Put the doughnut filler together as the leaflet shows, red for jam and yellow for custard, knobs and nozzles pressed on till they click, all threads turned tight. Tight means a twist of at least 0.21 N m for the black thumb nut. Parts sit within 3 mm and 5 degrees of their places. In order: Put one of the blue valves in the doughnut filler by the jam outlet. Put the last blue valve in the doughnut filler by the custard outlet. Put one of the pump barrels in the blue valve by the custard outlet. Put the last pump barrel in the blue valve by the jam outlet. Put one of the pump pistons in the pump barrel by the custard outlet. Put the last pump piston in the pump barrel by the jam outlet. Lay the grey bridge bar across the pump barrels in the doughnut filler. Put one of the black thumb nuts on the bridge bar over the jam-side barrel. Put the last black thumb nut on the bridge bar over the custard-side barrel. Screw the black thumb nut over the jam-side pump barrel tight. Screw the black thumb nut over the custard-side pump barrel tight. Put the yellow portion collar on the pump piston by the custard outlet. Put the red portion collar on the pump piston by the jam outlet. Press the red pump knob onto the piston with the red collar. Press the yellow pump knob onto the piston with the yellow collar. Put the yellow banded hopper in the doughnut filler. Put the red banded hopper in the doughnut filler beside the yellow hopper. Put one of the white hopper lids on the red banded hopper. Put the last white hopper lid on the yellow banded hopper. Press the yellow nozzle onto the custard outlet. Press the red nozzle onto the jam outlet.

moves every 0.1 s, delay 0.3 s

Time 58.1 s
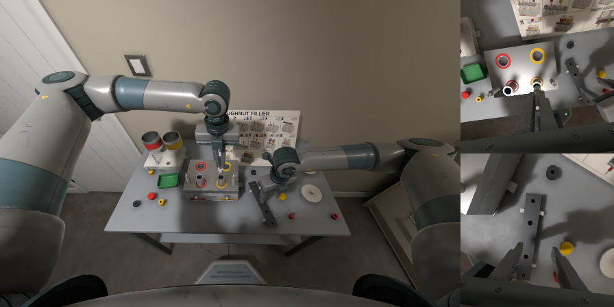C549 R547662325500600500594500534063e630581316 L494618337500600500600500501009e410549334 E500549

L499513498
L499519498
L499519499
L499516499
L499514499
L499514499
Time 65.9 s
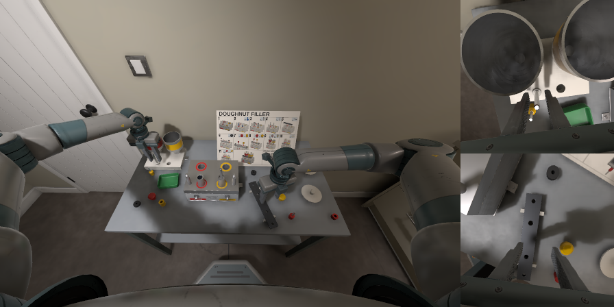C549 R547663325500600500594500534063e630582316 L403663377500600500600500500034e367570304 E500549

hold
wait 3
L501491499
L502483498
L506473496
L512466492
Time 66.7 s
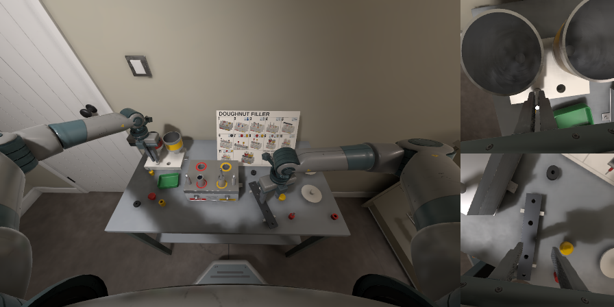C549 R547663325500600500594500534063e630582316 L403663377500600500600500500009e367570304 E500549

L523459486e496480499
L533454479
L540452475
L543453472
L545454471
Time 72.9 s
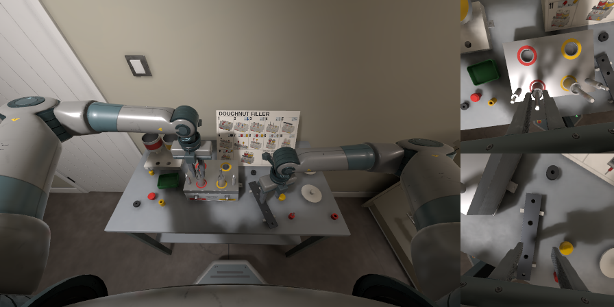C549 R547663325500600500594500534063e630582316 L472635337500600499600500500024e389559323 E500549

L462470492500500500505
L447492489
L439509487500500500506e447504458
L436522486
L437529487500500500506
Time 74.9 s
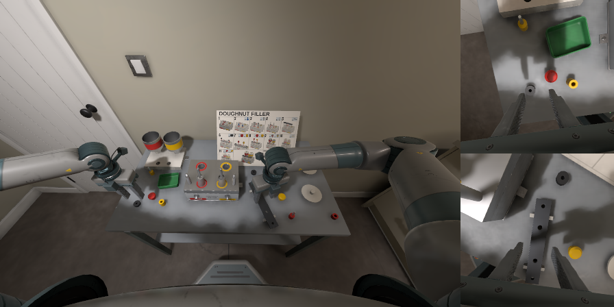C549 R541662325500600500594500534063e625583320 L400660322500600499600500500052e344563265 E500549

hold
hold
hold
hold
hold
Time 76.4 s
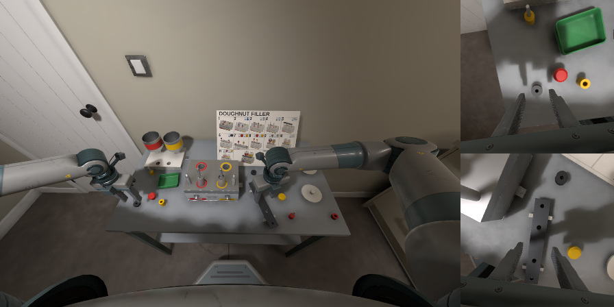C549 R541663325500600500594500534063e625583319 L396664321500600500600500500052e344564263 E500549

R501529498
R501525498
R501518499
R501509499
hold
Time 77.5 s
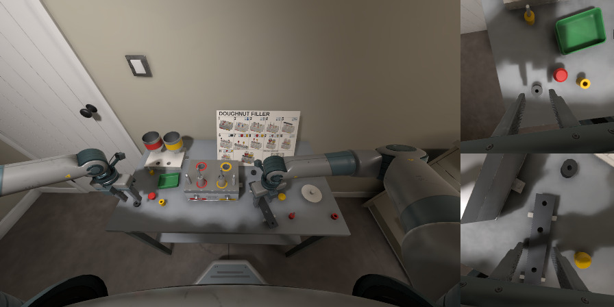C549 R541673324500600499594500534063e624589318 L396664321500600500600500500052e344564263 E500549

hold
hold
R500492499500498500500
R500483500500496500500
R499467501500490500500
R498454502500485500500
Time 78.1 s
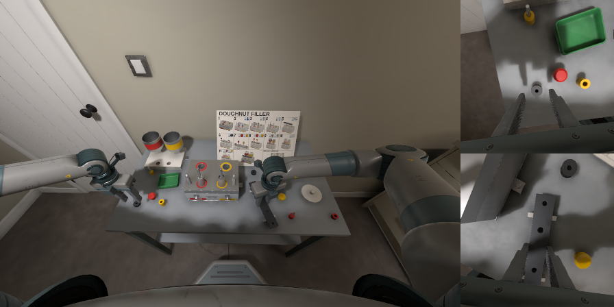C549 R541674324500600500594500534037e624589318 L396664321500600500600500500052e344564263 E500549

R495443504500481500500
R491438505500478500500
R487437508500477500500e487455520
R482439511500476500500
R477442515500476500500
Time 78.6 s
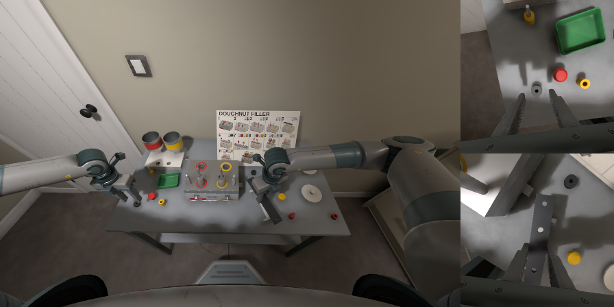C549 R540661325500600500588500547037e624582321 L396664321500600500600500500052e344564263 E500549

R472445517500477500500
R466449520500477500500
R461454521500477500500
R456460523500476500500
R451466522500476501500
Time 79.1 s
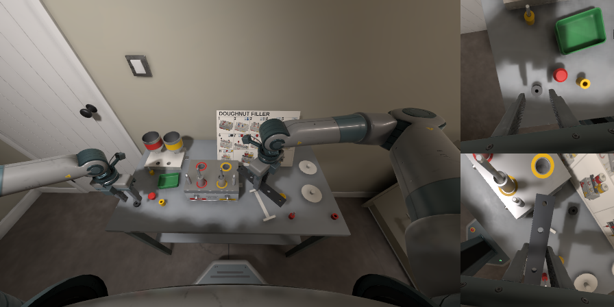C549 R533638330500600500569500573037e617565329 L396664321500600500600500500052e344564263 E500549

R447472521500476501500
R444477519500477501500
R441483514501477500500
R440487508501477500500
R441492497501477500500
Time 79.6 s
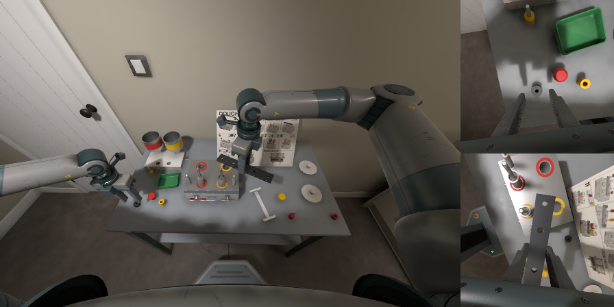C549 R515623339501600499542501591037e600555337 L396664321500600500600500500052e344564263 E500549

R445495488501478501500e445497508
R457497482501482501500e457497504 Le501499503
R470498482500487501500e470499503
R485499487e483501501
Re491500500
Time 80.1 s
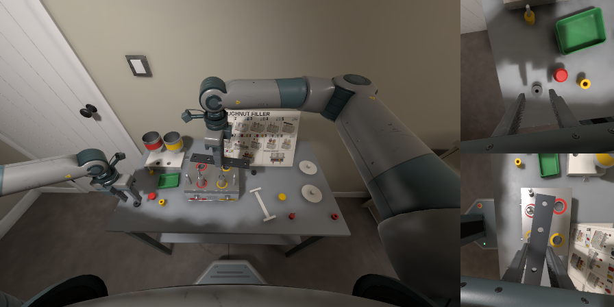C549 R492618341501600499511501599037e576552342 L396664321500600500600500500052e344564263 E500549

hold
hold
hold
hold
hold
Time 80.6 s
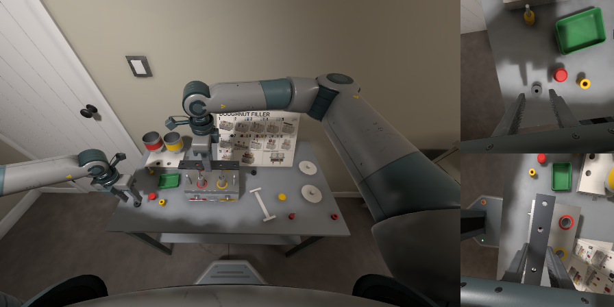C549 R484618336501600499500501600037e569552342 L397665321500600500600500500052e344564264 E500549

R501504499501499500500 L501506499
R501510499 L500515499
R500513499 L500525499
R500512500 L500530499
R500510499500500501500 L500527499
R501510499 L500519499
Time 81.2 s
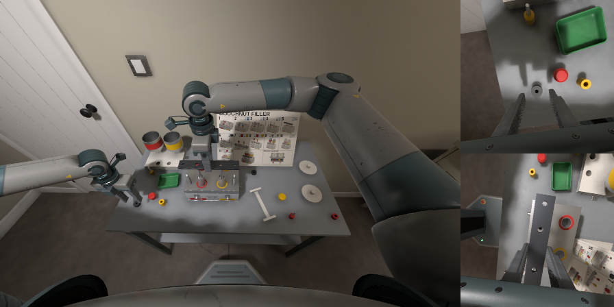C549 R484619336501600500499500600037e568552342 L396666321500600500600500500052e344564264 E500549

R502514499 L501510499
R502518499 L501504499501500500460
R501521499 L501500498501500500460
R501520499 L501499499500500500460
R500517499 L501499499500500500490
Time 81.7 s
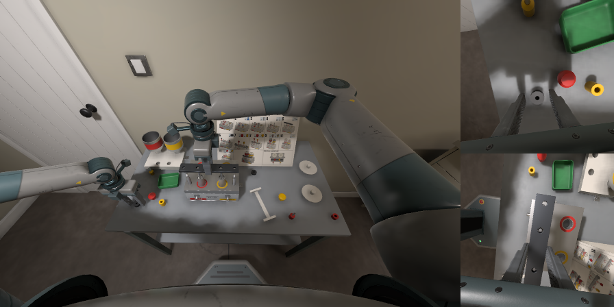C549 R484624336500600500499500600037e569555342 L396675321500600500600500500052e346568266 E500549

R501513499 L501499499500500500490
R501510499 L501499499500500500490
R501508499
R501507499
R501506499
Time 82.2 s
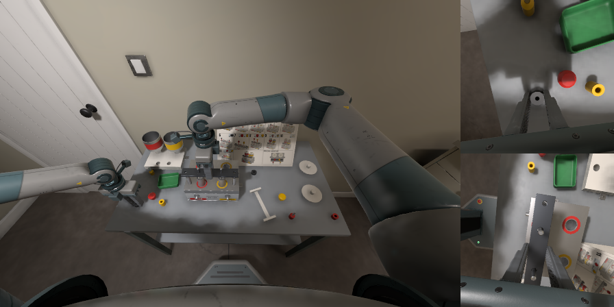C549 R484632337500600500499500600037e569561342 L396676321500600500600500500029e346568266 E500549

R501504499
hold
hold
hold
R501500499
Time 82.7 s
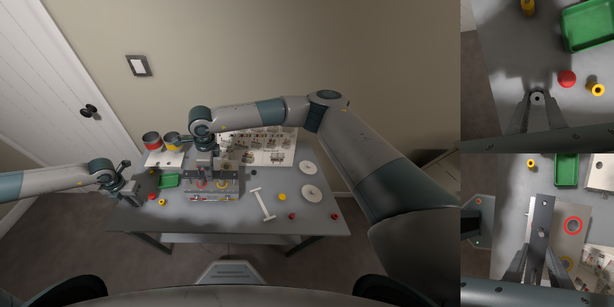C549 R484636337500600500499500600037e569563342 L396676321500600500600500500029e346568266 E500549

R502501498
R502503498
R502504499
R501505499500501499500
R501505499
hold
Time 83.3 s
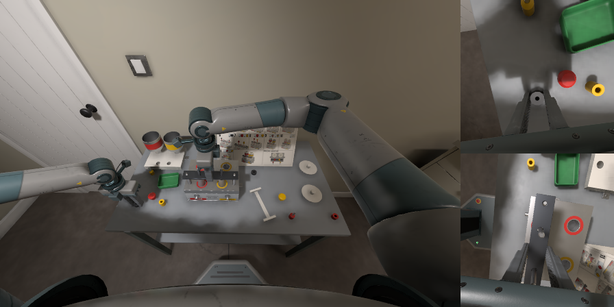C549 R484637336500600500499500600037e569563342 L396676321500600500600500500029e346568266 E500549

hold
hold
R501500499500500500513 L502493499500498500500
L505487500500496500500
L514478502500491500500
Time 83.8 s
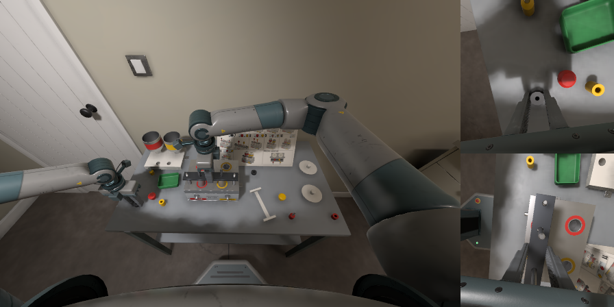C549 R484639336501600500500500600037e568564342 L396676321500600500600500500029e346568266 E500549

L523472504500485500500
L531468506500481500500e506495518
R501497499 L535467507500478500500e508495522
R501490499 L537467507500477500500e510496525
R502481499500501500500 L538467508500477500500e511496527
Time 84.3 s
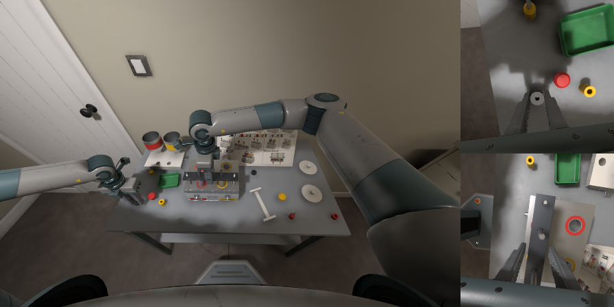C549 R484639337501600500500500600050e568565342 L399671322500600500600500508029e346567267 E500549

R506469501500507500500 L538467507500477500500
R511461504500514500500 L539467508500477500500
R518457509500520500500 L539467507500477500500
R524458512500523500500 L539468507500476500500
R531464516500525500500 L539468507500476500500
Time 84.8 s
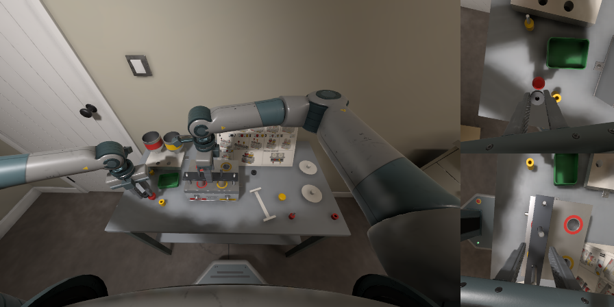C549 R484634337501600500501500600050e568562342 L413658325500600500592500538029e349565276 E500549

R536472518500525500500 L540469508500476500500
R540485521501526500500 L540469508500477500500
R543497522500525500500 L540469508500477500500
R543510522500525500500 L540470508500477500500e525490535
R542519521500525500500 L541470508500477500500
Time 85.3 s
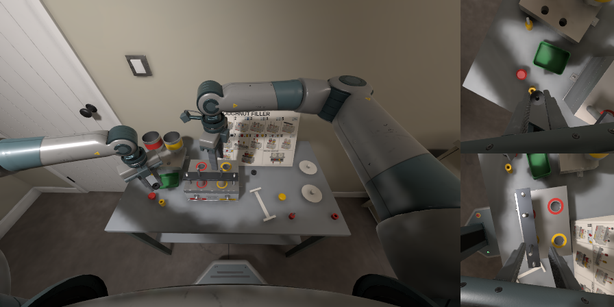C549 R493619342501600500531500595050e578553342 L428646329500600500575500566029e355564288 E500549

R539526520500525500500 L541471508500477500500
R537530518500526500500 L541472508500477500500
R535533518501526500500 L541473508500477500500
R533535516501525500500 L540476507500478500500
R532537516501525500500 L533484506500482500500
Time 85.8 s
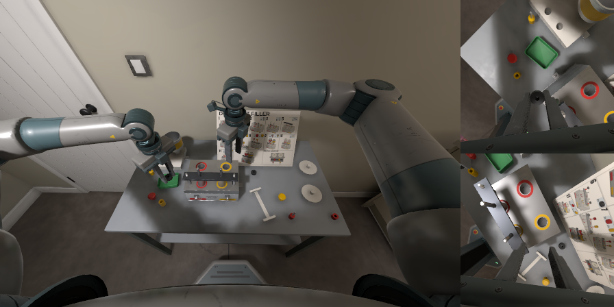C549 R509623351500600499562500579050e593555339 L443634333500600500551500586029e365560302 E500549

R530538515500525500500 L525492504500487500500
R529539515500525500500 L514498502500492499500
R527541514500525500500 L507499500
R526542513501525500500
R525542513501525500500
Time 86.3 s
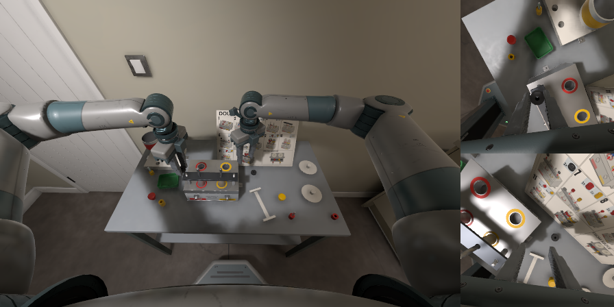C549 R521637358500600500585500553050e603564335 L457626336500600500526500597029e376557314 E500549

R525542512501525500500
R523541511501524500500
R519534509501520500500
R514526506500515500500
R508514504
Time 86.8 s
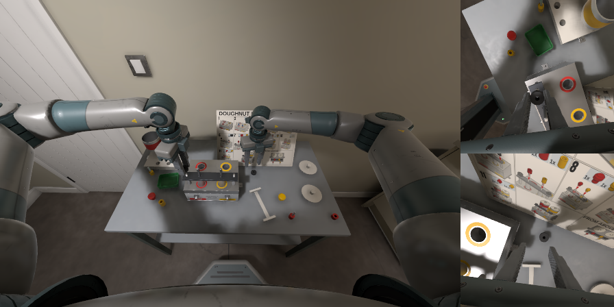C549 R531654364500600500598500521050e609573331 L459626336501600500522500597029e377558314 E500549

R504507501500504500500
hold
hold
hold
hold
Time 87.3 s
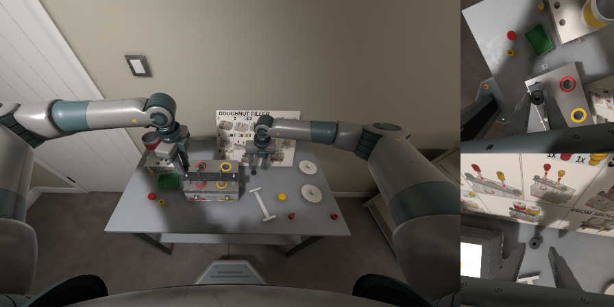C549 R537664367500600500600500501050e611579329 L459626336501600500522500597029e377558314 E500549

hold
R499498499
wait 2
L500506499
L499512499500500501500
L499515499
R500499499 L500514499
